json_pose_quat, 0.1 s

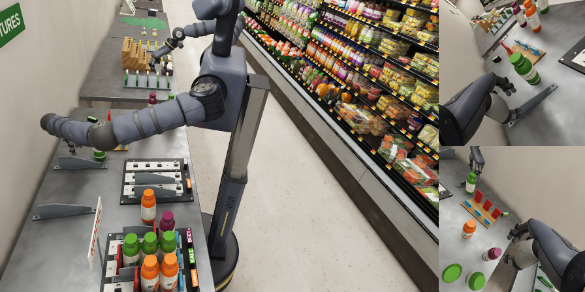R 370 -432 319, 0 0 -100, 91 42 0, 32, tips 15 23 124, 24 70 126, 6 70 125, -10 40 66, -22 40 59. L 607 93 119, 0 0 -100, -7 100 0, 38, tips 15 -21 125, 24 -73 125, 6 -74 125, -10 -40 66, -21 -39 60. Base. Camera 57 1015 921, -5 -81 -59, -99 -5 16
{"right": {"position": [0.370, -0.432, 0.319], "rotation": [0.000, -0.538, -0.843, -0.001], "gripper": 0.032, "thumb": [0.015, 0.023, 0.124], "index": [0.024, 0.070, 0.126], "middle": [0.006, 0.070, 0.125], "ring": [-0.010, 0.040, 0.066], "little": [-0.022, 0.040, 0.059]}, "left": {"position": [0.607, 0.093, 0.119], "rotation": [0.001, 0.033, -0.999, 0.001], "gripper": 0.038, "thumb": [0.015, -0.021, 0.125], "index": [0.024, -0.073, 0.125], "middle": [0.006, -0.074, 0.125], "ring": [-0.010, -0.040, 0.066], "little": [-0.021, -0.039, 0.060]}, "base": [0.000, 0.000, 0.000]}

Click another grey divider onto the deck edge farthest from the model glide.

{"right": {"position": [0.369, -0.432, 0.319], "index": [0.024, 0.071, 0.126], "ring": [-0.010, 0.040, 0.065], "little": [-0.021, 0.040, 0.059]}, "left": {"position": [0.613, 0.094, 0.105], "rotation": [0.001, 0.098, -0.995, 0.001], "thumb": [0.015, -0.020, 0.125], "middle": [0.006, -0.074, 0.126]}}
